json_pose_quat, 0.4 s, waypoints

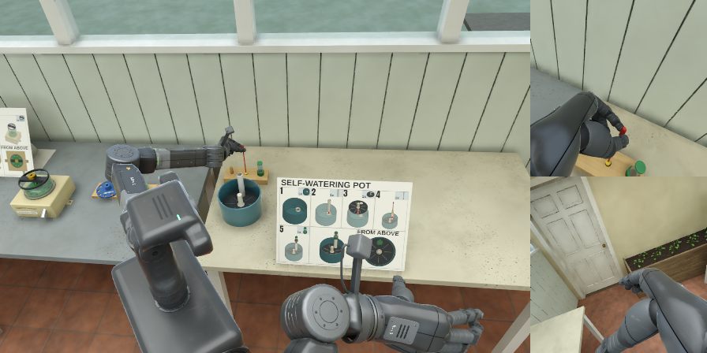R 321 -310 595, 78 26 -56, 36 -93 7, 96, tips 15 -12 123, 21 106 124, 4 106 125, -13 107 122, -28 104 102. L 477 656 165, 77 0 -64, 0 -100 0, 0, tips 15 -38 125, 16 -59 125, 7 -43 71, -10 -40 63, -21 -39 57. Base. Camera -38 -465 1173, 35 64 -69, 85 -53 -6
{"right": {"position": [0.321, -0.310, 0.595], "rotation": [0.055, -0.866, -0.178, -0.464], "gripper": 0.096, "thumb": [0.015, -0.012, 0.123], "index": [0.021, 0.106, 0.124], "middle": [0.004, 0.106, 0.125], "ring": [-0.013, 0.107, 0.122], "little": [-0.028, 0.104, 0.102]}, "left": {"position": [0.477, 0.656, 0.165], "rotation": [0.001, 0.905, 0.002, 0.425], "gripper": 0.000, "thumb": [0.015, -0.038, 0.125], "index": [0.016, -0.059, 0.125], "middle": [0.007, -0.043, 0.071], "ring": [-0.010, -0.040, 0.063], "little": [-0.021, -0.039, 0.057]}, "base": [0.000, 0.000, 0.000]}

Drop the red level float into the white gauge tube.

{"right": {"rotation": [0.055, -0.866, -0.177, -0.464]}, "left": {"position": [0.469, 0.645, 0.228], "thumb": [0.015, -0.040, 0.124], "index": [0.016, -0.056, 0.125], "ring": [-0.010, -0.040, 0.064]}}
